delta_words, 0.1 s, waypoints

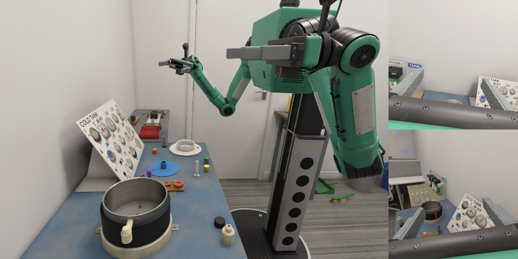R -104 38 996, -41 8 -91, -90 -21 38, 110. L 83 -14 406, -100 7 -5, -5 -3 100, 110. Base. Camera 471, 1 32 95, 100 -4 0

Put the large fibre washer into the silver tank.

R left 2 down 2 near 3 tipaway 0 L left 5 down 2 near 3 tipaway 0 B500500500
